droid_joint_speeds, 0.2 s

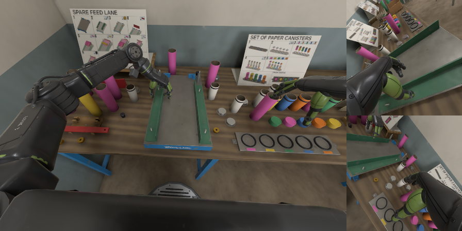R joints -26 81 49 127 93 -76 7, 364 -350 295, 0 0 -100, 91 42 0, 96, tips 15 -12 123, 21 106 124, 4 106 125, -13 107 122, -28 104 102. L joints 75 28 -75 68 105 -73 -49, 536 87 148, -13 3 -99, -8 100 4, 56, tips 15 -7 125, 21 -89 127, 5 -66 118, -10 -40 66, -21 -39 59. Torso joints 473. Base. Head 3 55. Camera 95 2 611, 57 3 -82, 5 -100 0

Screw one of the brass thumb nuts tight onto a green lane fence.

[0.00, 0.00, 0.00, 0.00, 0.00, 0.00, 0.00, 0.00, 0.000, 0.000, 0.000, 0.000, 0.000, 0.000, 0.000, 0.000, 0.000, 0.000, 0.000, 0.000, 0.000, 0.000, 0.000, 0.00, 0.00, 0.00, 0.00, 0.00, 0.00, 0.00, 0.27, -0.001, 0.052, -0.010, -0.016, -0.048, -0.013, 0.007, 0.047, -0.140, 0.000, 0.000, 0.000, 0.000, 0.000, 0.000, 0.000, 0.000, 0.000, 0.00, 0.00, 0.00]
